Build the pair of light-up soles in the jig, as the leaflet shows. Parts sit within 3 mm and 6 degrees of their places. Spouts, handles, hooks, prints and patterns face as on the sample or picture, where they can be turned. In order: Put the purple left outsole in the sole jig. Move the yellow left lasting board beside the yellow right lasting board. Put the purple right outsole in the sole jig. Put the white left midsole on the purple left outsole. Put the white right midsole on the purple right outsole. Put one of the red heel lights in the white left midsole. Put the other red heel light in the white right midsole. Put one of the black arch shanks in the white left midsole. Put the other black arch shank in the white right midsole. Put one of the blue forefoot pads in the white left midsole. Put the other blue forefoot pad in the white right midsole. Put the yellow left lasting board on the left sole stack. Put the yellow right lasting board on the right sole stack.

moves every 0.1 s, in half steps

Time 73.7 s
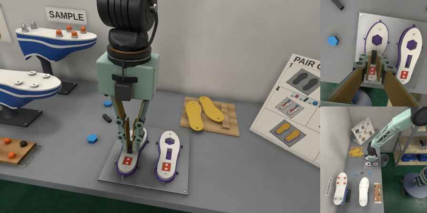C534 R486600355500600500599500486012e462423285

R500506500
hold
hold
R500500500
hold
R500500500500500500512
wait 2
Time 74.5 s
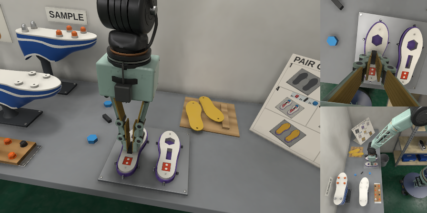C534 R486601355500600500599500486018e462423286

hold
hold
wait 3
R500496500
R500492500
R498480500
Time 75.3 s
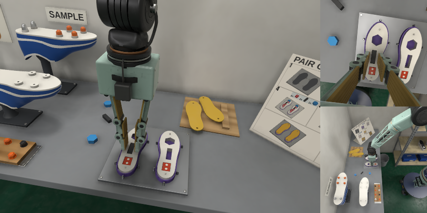C534 R486600355500600500599500486025e462423285

R497472505500498500503
R488464516500490500500
R479466532498480500500
R464474554498464500500
R454484570500452500500
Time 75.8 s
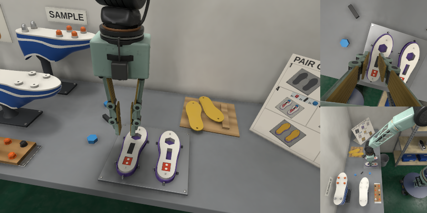C534 R480591364500600500600500505028e458420285

R446496581500444500500
R444500584500442500500
R443506586502442500500
R446510581502442500500
R453518572504450501500
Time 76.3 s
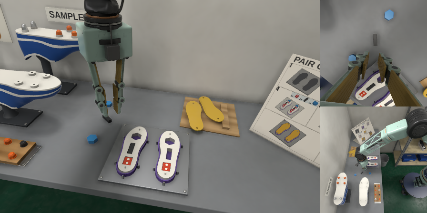C534 R466592385500600498583501555028e448432295

R461526561504462501500
R474530539504478501500
R485530523504490501500
R495522507
R499512504
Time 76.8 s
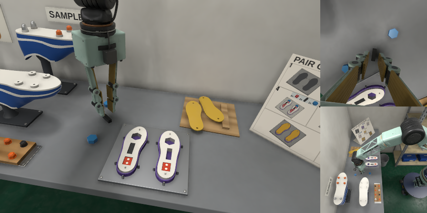C534 R461599393500600499574501567028e445442301

hold
R502502500502500500500
hold
hold
R500506498
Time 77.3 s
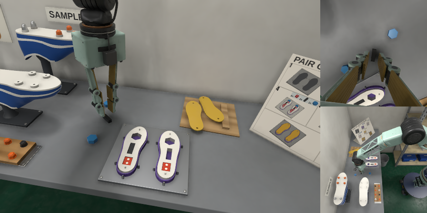C534 R461599393500600500574500567028e445442301

R500512498
R500520500
R500524500
R500522500
R500516500
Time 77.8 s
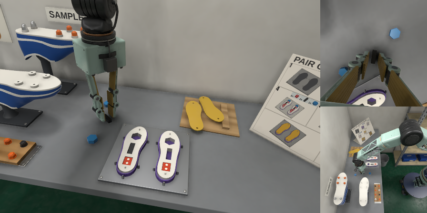C534 R461604393500600500574500567028e445444302

R500510500
hold
hold
R500500500500500500480
R500500500
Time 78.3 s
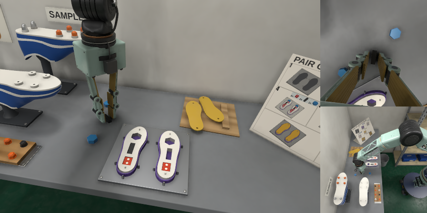C534 R461605393500600500574500567026e445445303

hold
hold
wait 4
R500496500
R500490500
R502476498
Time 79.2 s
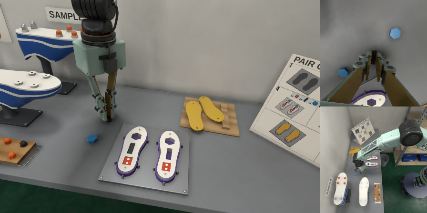C534 R461604393500600500574500567012e445445303

R503462495
R514450488500508500500
R529448479498516500500
R549458464498526500500
R563474450498534500500
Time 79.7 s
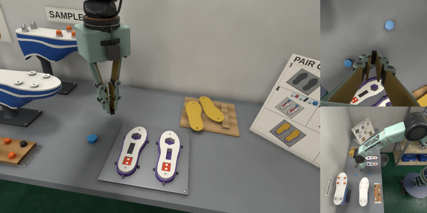C534 R467593388500600501581499558012e448435297

R572486442498536500500
R574494442498536500500
R574500442498538500500
R573500440498538500500
R575498439498538498500
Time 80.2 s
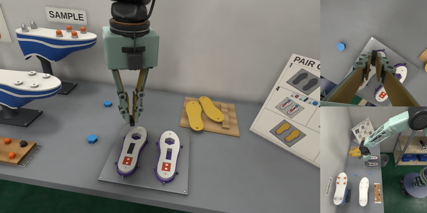C534 R486591372499600501596500527012e460427289

R576498441498538498500
R574504442498538498500
R574504442498536500500
R568508445498532500500
R563516450498526498500
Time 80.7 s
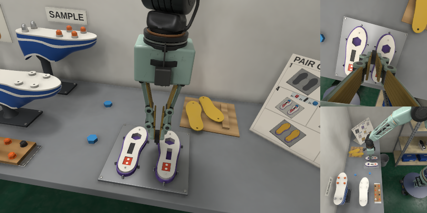C534 R505592357499600501600501494012e473422281

R547524462498518498500
R528528475
R513520490
R504512499
R500504500500502498500
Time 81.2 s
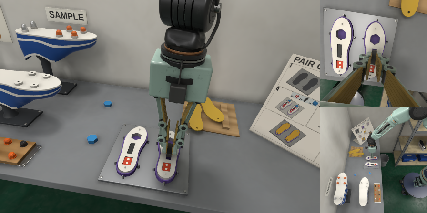C534 R512597351499600500599501486012e478425280

hold
hold
hold
R500504500
R500510500
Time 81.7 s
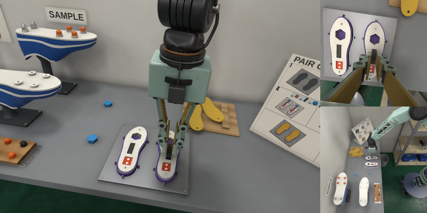C534 R512598351500600500599500485012e478425280

R500514500
R500514500
R500510500
R500508500
hold
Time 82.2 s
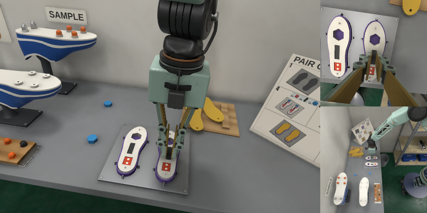C534 R512601351500600500599500485012e479427281

hold
hold
R500500502500498500512
hold
R500500500
hold
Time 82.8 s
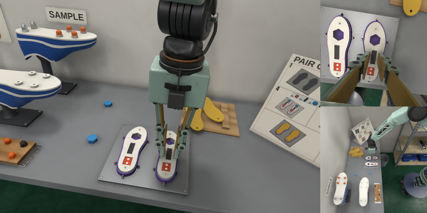C534 R512601351500600500599500486025e479427281

hold
hold
R500496500
R500490500
R498478500
R492470501500500500517
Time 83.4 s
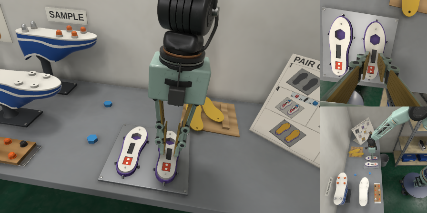C534 R512598351500600501599500486025e478425281

R477464506500494500500
R457466511498486500500
R434474519498478500500
R415488524500472500500
R403496526500466500500
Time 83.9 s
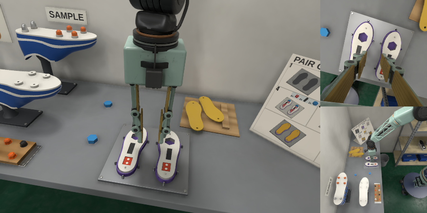C534 R496591356500600500600500504042e469420281

R399498528500464500500
R399498528500464500500
R399500528498464502500
R399502526498464502500
R403508528500466502500
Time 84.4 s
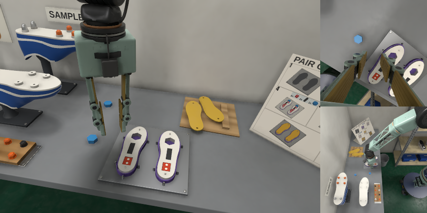C534 R470592363501600499593499536042e452419286

R413516524500470502500
R428522520500476502500
R452530514501486504500
R471530507503494504500
R488522504
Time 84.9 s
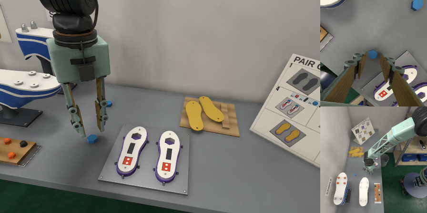C534 R455598367501600500586500550042e442423291

R496512501
hold
hold
R500500500500500500500
hold
R498500500
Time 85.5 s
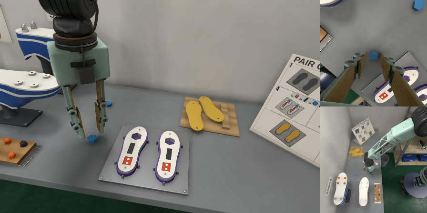C534 R455599367500600500586500550042e442424291

hold
hold
R500506500
R500512500
R500520500
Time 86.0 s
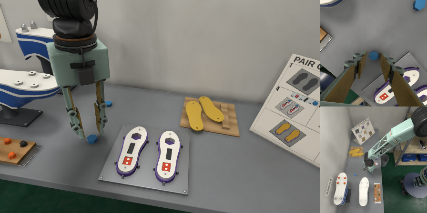C534 R455600367500600500586500550042e442425292

R500524498
R500522498
R500516500
R500508500
R500504500
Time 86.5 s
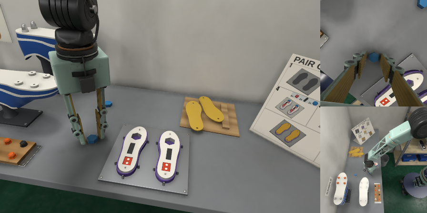C534 R455605367500600500586500550042e443428294

hold
R500500500500500500479
hold
hold
hold
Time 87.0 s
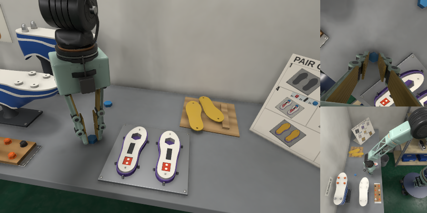C534 R455605367500600500586500550027e443428294

hold
hold
hold
R500500500500500500490
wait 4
R500496500
R500488500
R502474500
R504462501500502500500
R514454500500512500500
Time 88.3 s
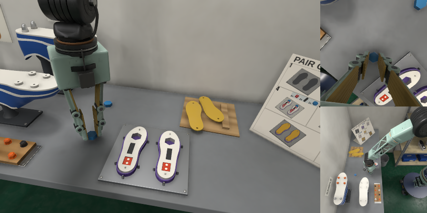C534 R456600367500600501587500550027e442425292

R526454500498522500500
R543462501498530500500
R555474503498534500500
R563488502500538500500
R565494502500538500500
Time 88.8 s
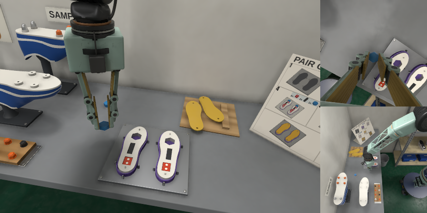C534 R467591367500600500597500524027e449421288

R565500502500538500500
R565506502500538498500
R565510500502536498500
R561516500502530498500
R547522501502522498500
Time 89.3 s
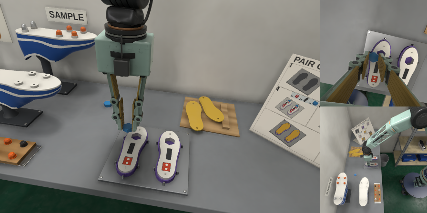C534 R484593367499600500600501492027e460425288

R531526501500512498500
R516520501
R508512501
hold
hold
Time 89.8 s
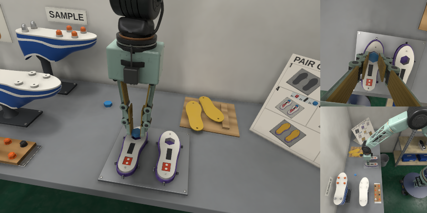C534 R488597368500600500599500486027e462428289

hold
R498504500500502500500
R500510500
R500514500
R500516498
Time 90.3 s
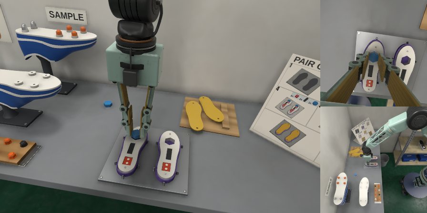C534 R488599368500600500599500485027e462429290

R500512498
R500508500
hold
hold
hold
R500500500500500500512
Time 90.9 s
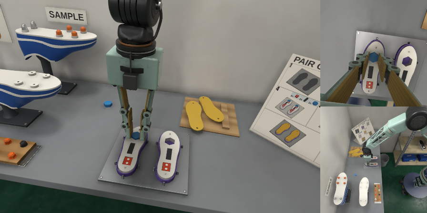C534 R488601367500600500599500485027e463430290

hold
hold
hold
hold
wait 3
R500494500
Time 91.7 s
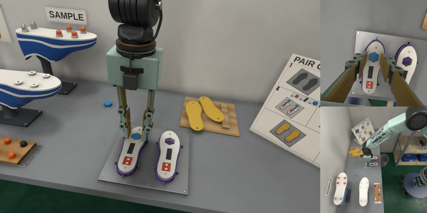C534 R488601367500600500599500485039e463430290

R500488500
R498476502500498500500
R493466509500496500503
R482462527500488500500
R467466548500478500500
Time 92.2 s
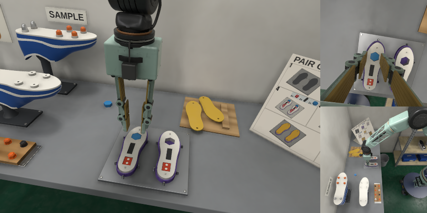C534 R487594370500600500599500490040e461427289

R453480572500466500500
R441490588500456500500
R438498595500452500500
R436502597500450500500
R436504597502450500500
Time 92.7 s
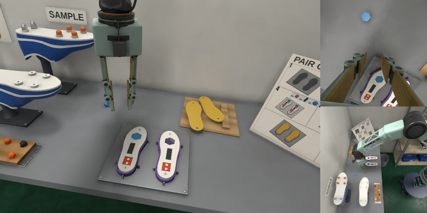C534 R472591392500600499596500528042e451439298

R436508595504450501500
R443514588504456501500
R452524579504462501500
R464534556504476501500
R477534534504488501500
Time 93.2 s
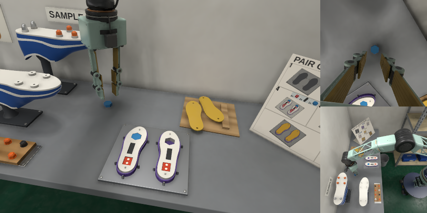C534 R459595413500600498580501560042e442459309

R490524516
R497516507
R500508500504500499500
hold
hold
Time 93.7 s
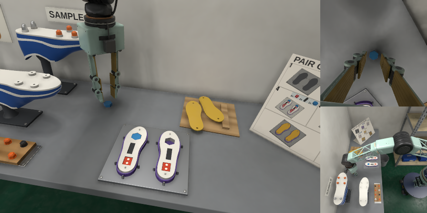C534 R457599415500600500579500562042e442462310

hold
R500506500
R500512500
R500520500
R500524500
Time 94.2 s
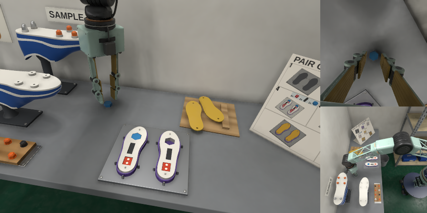C534 R457601415500600500579500562042e442463311

R500522500
R500516500
R500508500
hold
hold
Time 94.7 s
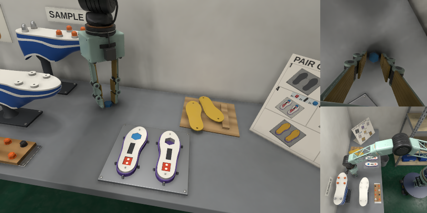C534 R457605415500600500579500562042e442465311

R500500500500500500479
hold
hold
hold
hold
hold
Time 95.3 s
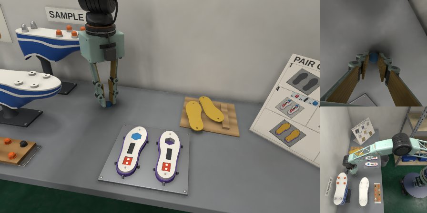C534 R457605415500600500579500562027e442465311

R500494500
R500488500500500500490
R502476500
R504464497500502500500
R516452485500506500500
